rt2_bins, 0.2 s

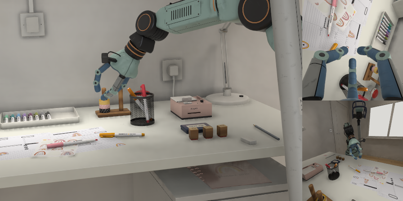R 604 456 139, 35 52 -78, 93 -9 35, 24, tips 0 -20 147, 17 10 147, -18 10 147. Camera -855 698 423, 95 -25 -21, -26 -97 -2

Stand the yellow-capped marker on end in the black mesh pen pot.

0 125 133 107 110 141 146 212 128 128 128 128 128 128 128 128 128
